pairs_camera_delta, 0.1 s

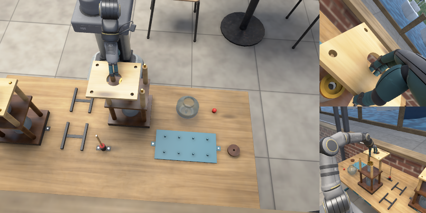R -169 -147 980, -3 45 89, -6 89 -45, 44, tips 14 5 105, 20 61 106, 4 62 105. Base. Camera 1206, 3 -44 -90

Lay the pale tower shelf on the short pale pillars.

position x=+28 y=-29 z=+37 rotation rx=+0.2 ry=-0.1 rz=+0.0 grip=-15 thumb thumb_x=+3 thumb_y=+39 thumb_z=-9 index index_x=-3 index_y=-26 index_z=-9 middle middle_x=+0 middle_y=-12 middle_z=-3 | base forward=+0 left=+0 turn_left=+0.0
